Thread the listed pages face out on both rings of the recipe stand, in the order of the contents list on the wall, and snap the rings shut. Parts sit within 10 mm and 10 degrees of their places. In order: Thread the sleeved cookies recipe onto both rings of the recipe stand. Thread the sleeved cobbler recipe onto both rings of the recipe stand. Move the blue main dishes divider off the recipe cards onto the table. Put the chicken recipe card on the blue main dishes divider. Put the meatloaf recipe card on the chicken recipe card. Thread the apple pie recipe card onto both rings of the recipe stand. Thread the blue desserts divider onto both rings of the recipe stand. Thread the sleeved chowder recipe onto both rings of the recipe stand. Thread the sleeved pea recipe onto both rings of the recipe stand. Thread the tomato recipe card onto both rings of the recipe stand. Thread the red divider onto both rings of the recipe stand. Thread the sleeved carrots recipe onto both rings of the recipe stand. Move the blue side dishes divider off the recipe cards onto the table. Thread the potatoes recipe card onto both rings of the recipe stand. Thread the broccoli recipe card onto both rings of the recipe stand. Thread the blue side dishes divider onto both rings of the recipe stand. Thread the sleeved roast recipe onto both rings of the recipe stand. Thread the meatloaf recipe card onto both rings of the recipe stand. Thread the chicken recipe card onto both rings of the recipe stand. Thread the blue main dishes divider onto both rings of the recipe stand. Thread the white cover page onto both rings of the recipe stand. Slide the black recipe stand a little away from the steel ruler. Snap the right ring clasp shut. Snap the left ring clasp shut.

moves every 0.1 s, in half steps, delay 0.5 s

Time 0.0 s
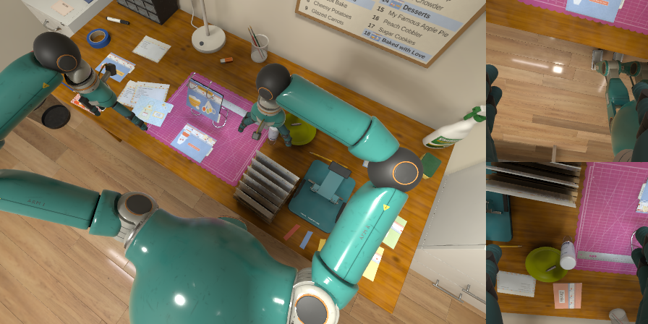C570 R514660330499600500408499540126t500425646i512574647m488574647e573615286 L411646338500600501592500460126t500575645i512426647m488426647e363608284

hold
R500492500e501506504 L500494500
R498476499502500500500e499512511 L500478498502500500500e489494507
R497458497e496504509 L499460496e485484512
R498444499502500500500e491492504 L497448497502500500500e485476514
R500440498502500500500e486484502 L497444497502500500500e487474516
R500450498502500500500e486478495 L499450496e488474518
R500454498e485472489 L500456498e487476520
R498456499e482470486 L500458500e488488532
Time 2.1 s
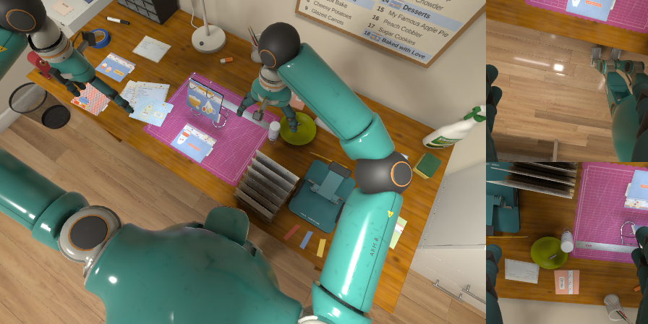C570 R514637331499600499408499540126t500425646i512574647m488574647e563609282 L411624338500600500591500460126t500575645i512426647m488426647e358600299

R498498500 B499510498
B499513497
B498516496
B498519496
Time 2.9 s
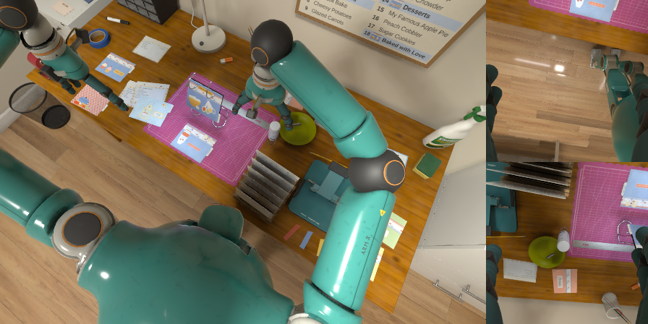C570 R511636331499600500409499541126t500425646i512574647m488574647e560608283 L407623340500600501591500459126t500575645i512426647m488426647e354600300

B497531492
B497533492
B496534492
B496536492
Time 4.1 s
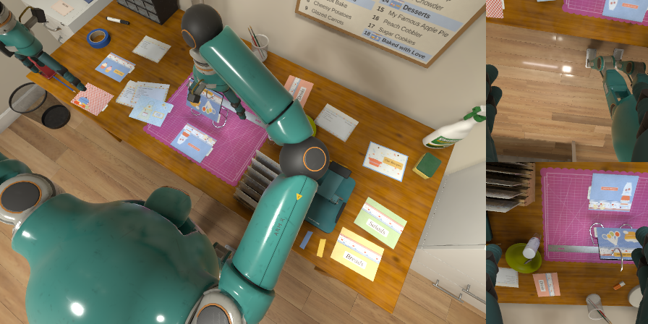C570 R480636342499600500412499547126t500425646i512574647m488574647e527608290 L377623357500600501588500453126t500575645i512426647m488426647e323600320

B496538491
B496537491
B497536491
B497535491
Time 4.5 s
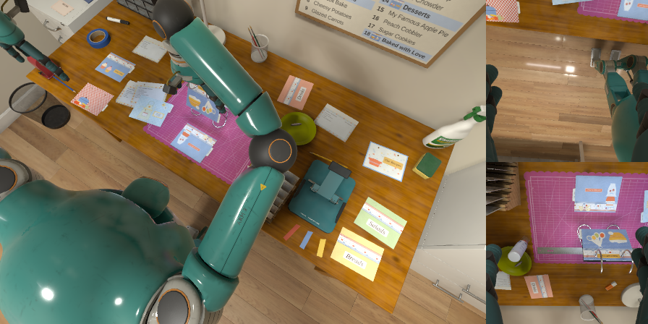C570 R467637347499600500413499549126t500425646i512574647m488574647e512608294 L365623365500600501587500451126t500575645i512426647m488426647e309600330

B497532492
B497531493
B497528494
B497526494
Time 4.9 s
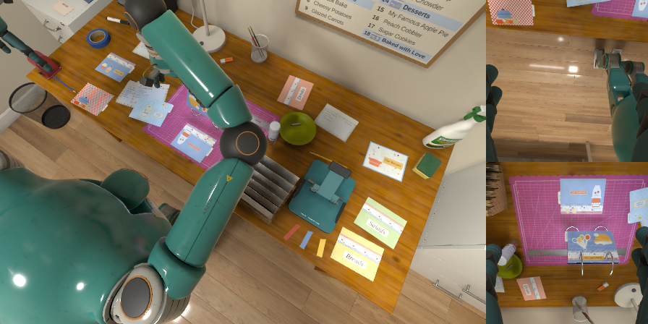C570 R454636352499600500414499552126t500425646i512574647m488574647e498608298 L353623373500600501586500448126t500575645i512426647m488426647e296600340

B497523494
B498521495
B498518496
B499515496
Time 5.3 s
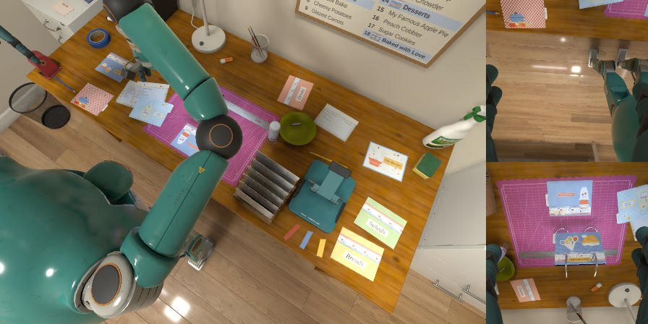C570 R444636357499600500416499554126t500425646i512574647m488574647e486608302 L343623381500600501584500446126t500575645i512426647m488426647e285600348

B499512497
B499509498
B499506499
hold
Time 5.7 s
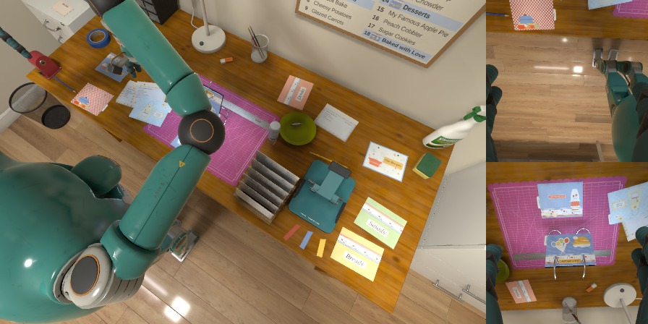C570 R436636360499600500417499555126t500425646i512574647m488574647e478608305 L336623386500600501583500445126t500575645i512426647m488426647e278600355

hold
hold
R507506494505502505500t500505500i500495500m500495500e521502484 L512506497493496496500t500493500i500507500m500507500
R510512489514506513500e544512470 L524514496484490487500t500488500i500512500m500512500
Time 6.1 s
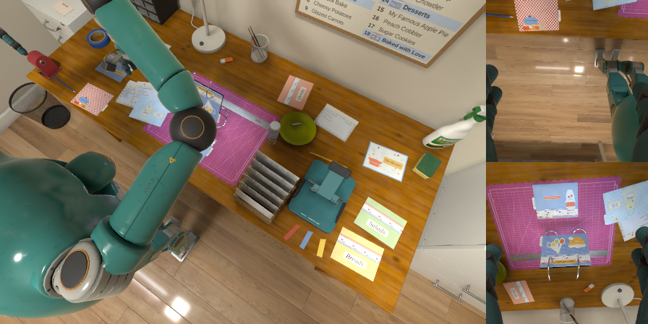C570 R433636362499600500417499556126t500425646i512574647m488574647e473608306 L332623388500600501583500444126t500575645i512426647m488426647e273600358

R516518483524512521500t500504500i500496500m500496500 L545526490476482477500t500489500i500511500m500511500
R525526477534518528500t500507502i500495501m500495501 L565536487467474467500t500491500i500511500m500511500
R530532474543522532500t500501500i500499500m500499500 L583544485458468459500t500493500i500511500m500511500
R532536473550524535500t500507502i500494502m500494502 L593548482457468453500t500494500i500511500m500511500
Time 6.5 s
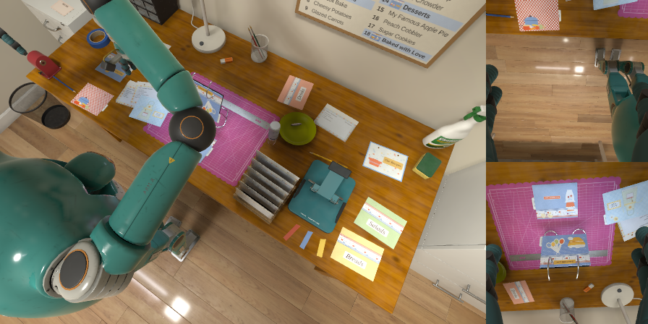C570 R433637362499600501417498556126t500425646i512573647m488573647e473608306 L333623388501600500583500444126t500575646i512426647m488426647e273600358

R532538471553522536500t500497499i500501499m500501499 L599550483456468449500t500494500i500511500m500511500
R532540465553518536500t500497499i500502499m500502499 L599550483457468447500t500494500i500511500m500511500
R530540457546514536500 L593546484462470450500t500493500i500511500m500511500
R527540452541510537500t500499499 L587542486466474455500t500492500i500511500m500511500
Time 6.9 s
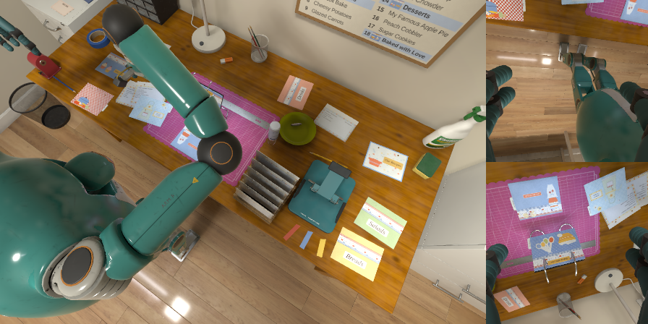C570 R437641359484596523426474561117t500433647i512567647m488567647e486615296 L344629386521596481588473460102t500561646i512441647m488441647e273601359

R526538450535508541500 L583538487468476457500t500491500i500512500m500512500
R528540449530506546500 L580536490468474457500t500491500i500512500m500512500
R526540448527506547500 L579530494467472459500t500491500i500512500m500512500
R527538452526508545500 L583522503462466458500t500491500i500507500m500507500
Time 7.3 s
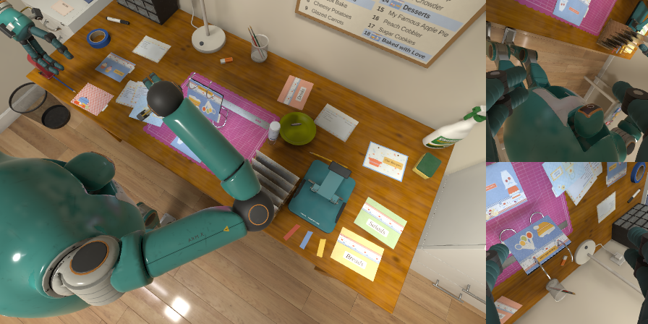C570 R444649353470574560447435554118t500431646i512567647m488567647e503635270 L366640381559572463576435495081t500554646i512455647m488455647e272604359

R524534459525510541500 L585510515458458459500t500489500i500506500m500506500e518560530
R520528472521510532500 L579498527458452463500t500488500i500504500m500504500
R514518484516508521500 L571488535457450468500t500494499i500502499m500502499
R506508492509504510500 L553484536459456476500t500492498i500507498m500507498
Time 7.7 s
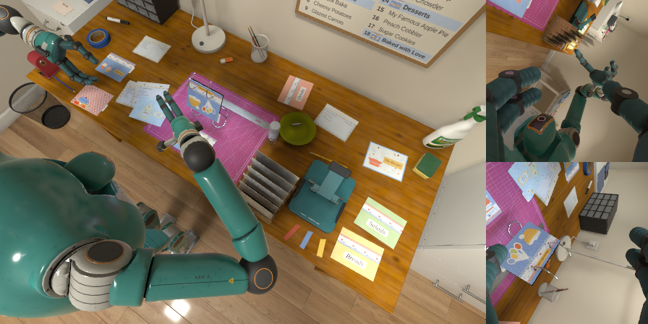C570 R450656343456545578473411536119t500431646i512568647m488568647e505653237 L384647379584540462551418526057t500543646i512468647m488468647e272609362

L541488533460460479500t500496500i500501500m500501500
R500500500 L534490528461464483500t500493498i500504499m500504499
L524498529453464487500t500500501i500498501m500498501
L518502528449464488500t500499501e561682449
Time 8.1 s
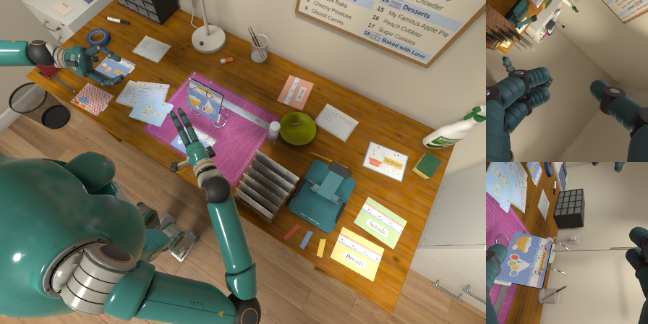C570 R454662335453519586499402521119t500431645i512568647m488568647e496667214 L402647383599506484514422561037t500530646i512476647m488476647e276622368

L509514527442464492500t500500501e571646449
L502520522437466496500e575612454
L493528512432470499500e565582465
L488534503430478501500e550550479
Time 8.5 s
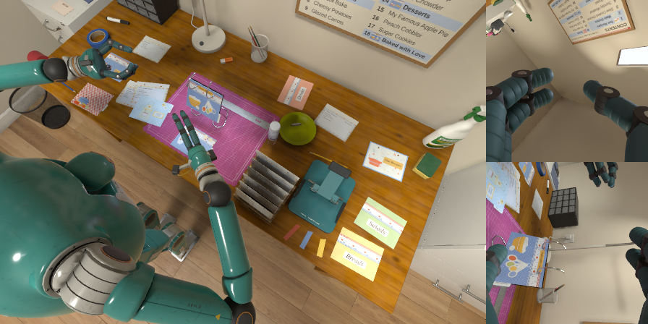C570 R455663334453515587502402518119t500431645i512568647m488568647e492670211 L411645390599492513484445582027t500524645i512479646m488479646e279651368

L483536492429486504500e531522494
L479536481428492508500e516502504
L474536472426500511500e502488514
L472530464426506509500
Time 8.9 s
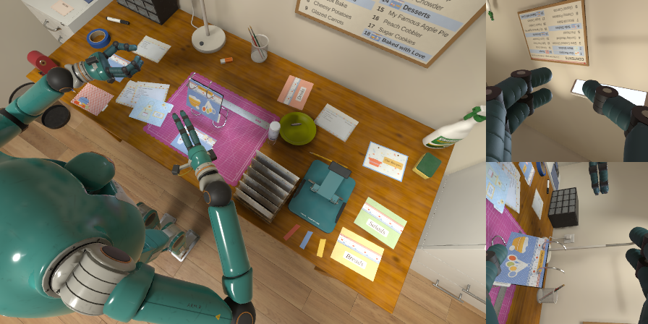C570 R455663334453515587502402518119t500431645i512568647m488568647e492670211 L412648396592500540460485591029t500524646i512477647m488477647e293682357

L469522459426510509500
L465510453428514508500
L462498448430520508500e487478514
L459488445429524506500e490484511
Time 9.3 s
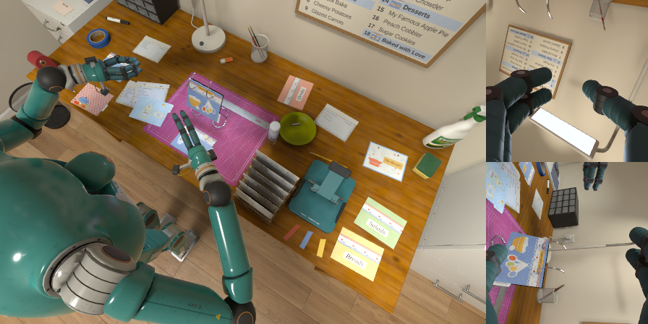C570 R455663334453515587502402518119t500431645i512568647m488568647e493670211 L407657394587526542451531582029t500524646i512477647m488477647e300689355

L451470445430528501500e489486507
L443458448433530497500e488492501
L439446454440528491500e490500494
L436446461445526487500
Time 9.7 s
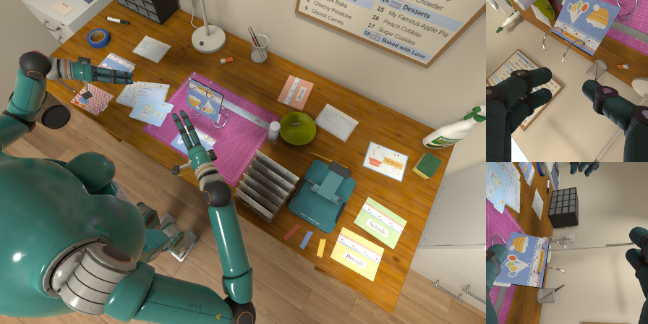C570 R455663334453515587502402518119t500431645i512568647m488568647e493670211 L400661384587547514454567559029t500524646i512477647m488477647e297684358

L451456471460520490500
L468470481475512492500
L485486491488506495500
hold
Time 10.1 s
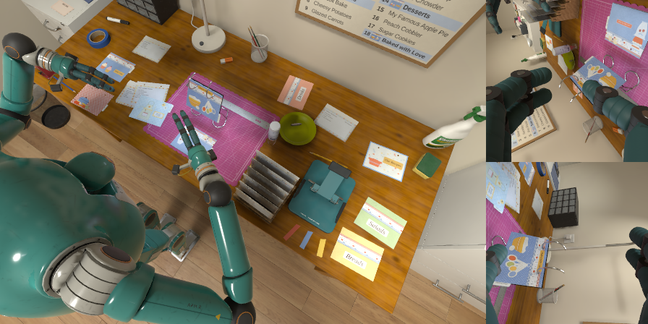C570 R455663334453515587502402518119t500431645i512568647m488568647e492670211 L389654371586544473463589527029t500524646i512477647m488477647e295681359

hold
hold
hold
R498502517498506499500
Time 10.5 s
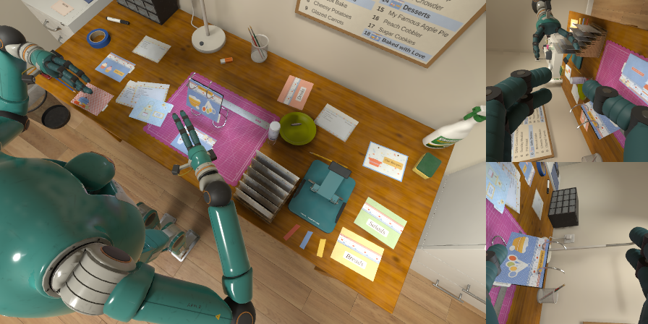C570 R455663334453515587502402518119t500431645i512568647m488568647e492670211 L380645365584529454471596507029t500524646i512477647m488477647e293682357

R497502538491514498500
R499498566481516497500e514520585
R503496590468520496500e505538631
R501496601462530495500e502524661
R498494598461540492500e497500666
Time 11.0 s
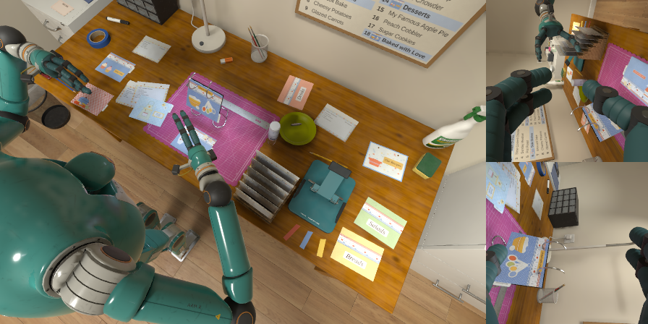C570 R455663334453515587502402518119t500431645i512568647m488568647e492670211 L379645365584528453472596507029t500524646i512477647m488477647e293683357

R493500584470548489500
R486498576486554487500
R484504566500556485500
R483504562512556482500
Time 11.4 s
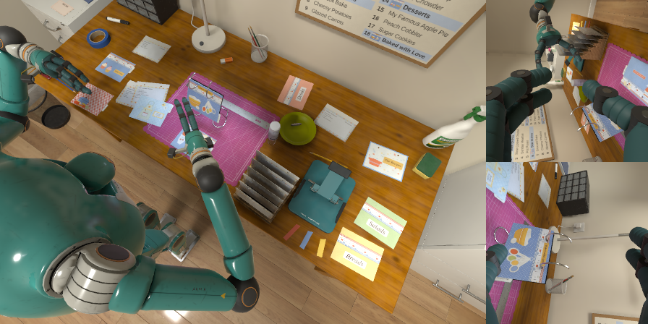C570 R455664347463528589503405532119t500431645i512568647m488568647e496673228 L380645365584528453472596507029t500524646i512477647m488477647e293683357

R485506562522554482500
R486510568525550483500e420524576
R496512580519546485500e425506577
R505514590512540489500e429490578
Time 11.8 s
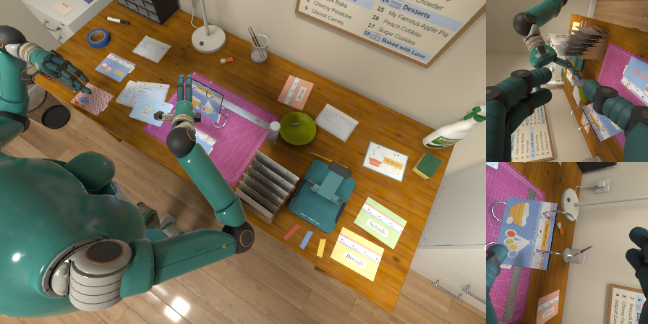C570 R454663366495548588511413548119t500431645i512568647m488568647e492674261 L379645365584528453472596507029t500524646i512477647m488477647e293683357

R517518580504524493500
R524520562
R512514540
R491508523
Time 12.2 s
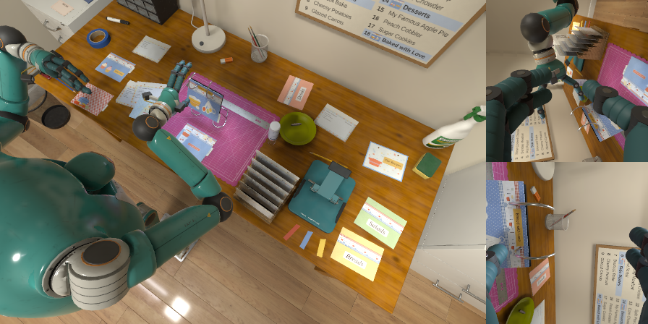C570 R452664380535535587515406532119t500431645i512568647m488568647e476679281 L379645365584528453472596507029t500524646i512477647m488477647e293683357

R486504510500500500500
R494500500 L498500500
R496496483
R495492464
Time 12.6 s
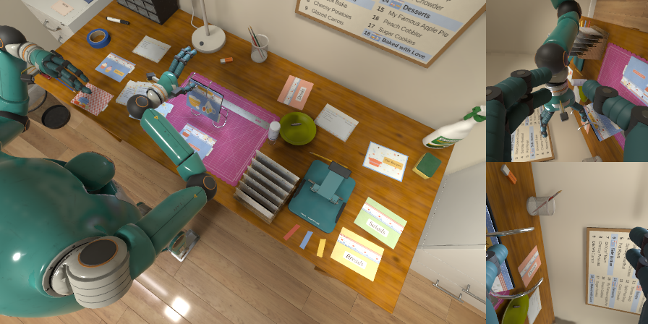C570 R455667397554528580515404524119t500431645i512568647m488568647e465677294 L379645365584528453472596507029t500524646i512477647m488477647e293683357

R499488447e521510476
R514484434
R550490431
R584500441
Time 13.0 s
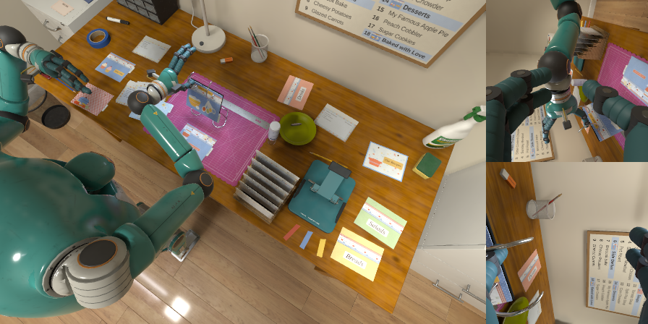C570 R454668400554528580515404524119t500431645i512568647m488568647e463676296 L379645365584528453472596507029t500524646i512477647m488477647e293683357

R589508475e556500444
R571514513e536490472
R541514533
R515510533
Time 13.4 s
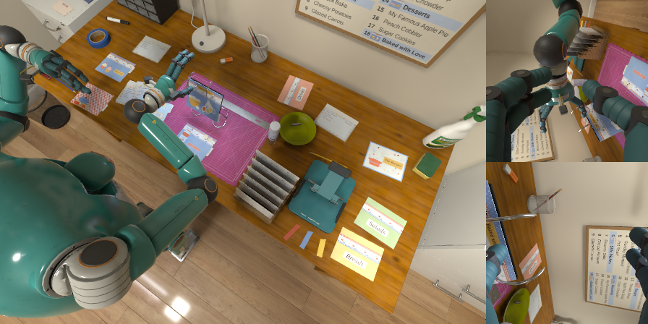C570 R454665389553528580515404524119t500431645i512568647m488568647e467678290 L379645365584528453472596507029t500524646i512477647m488477647e293683357

R501504520
R496500507
R495496487
R490492468
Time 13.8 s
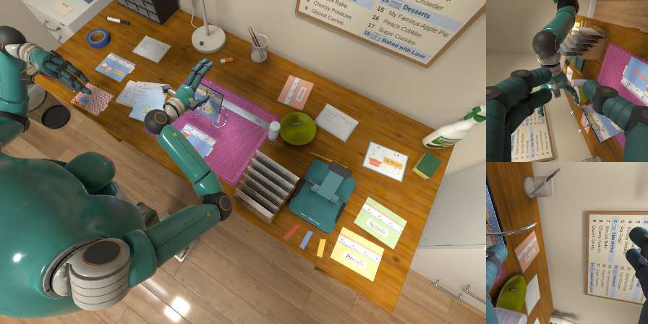C570 R471666383553528580515404524119t500431645i512568647m488568647e478679280 L379645365584528453472596507029t500524646i512477647m488477647e293683357

R475486442500496500500
R462482423502490501500e518514458
R465488412512474499500e538518416
R475500409522460496500e552518367
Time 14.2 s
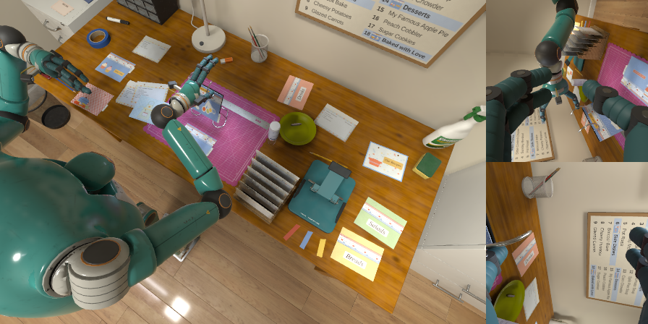C570 R472668388554528580515404524119t500431645i512568647m488568647e477678281 L379645365584528453472596507029t500524646i512477647m488477647e293683357

R482508414530454494500e549514337
R484508423533454493500e540498333
R488512429524448496500
R490512428512444499500
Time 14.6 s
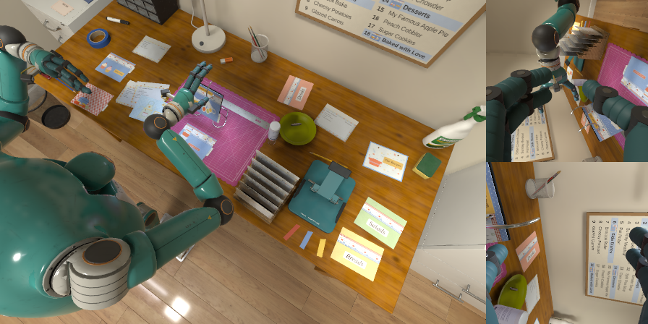C570 R467665377550528582514404524119t500431645i512568647m488568647e479681276 L379645365584528453472596507029t500524646i512477647m488477647e293683357

R492508428499442502500
R492508430487444505500
R491506434481446505500
R492506438482450503500
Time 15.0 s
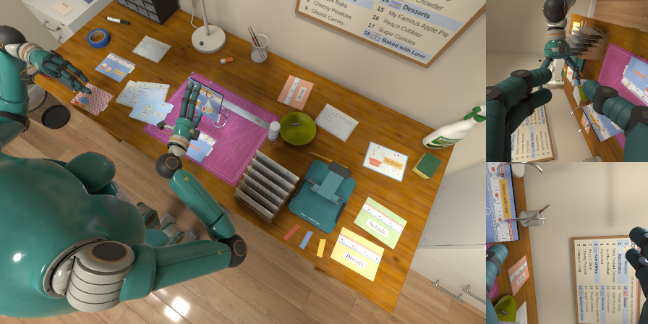C570 R462665359524508597505400507119t500431645i512568647m488568647e488683244 L379645365584528453472596507029t500524646i512477647m488477647e293683357

R495504450488460503500
R497502466495472503500
R498502484
R499500496500496500500
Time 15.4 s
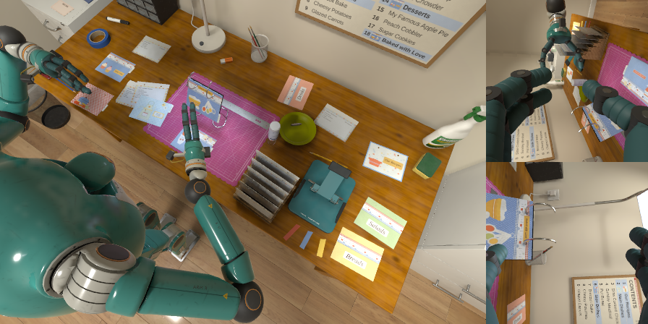C570 R459667344483508598504400508119t500431645i512568647m488568647e499663218 L379645365584528453472596507029t500524646i512477647m488477647e293683357

R500500500
hold
R502502500500498498500t500505500i500496500m500496500
R505502497500496494500t500513500i500488500m500488500 L502500500
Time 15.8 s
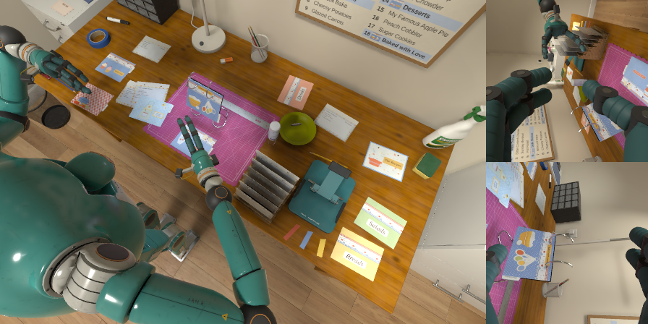C570 R457668333455515588502402518119t500431645i512568647m488568647e503643211 L379645365584528453472596507029t500524646i512477647m488477647e293683357

R512502491501492487500i500488500m500488500 L505500497
R522502482500484477500t500508500i500489500m500489500 L507502496
R531504476502478467500t500505500i500488500m500488500 L507502496
R538508470502476460500t500504500i500488500m500488500 L509500494
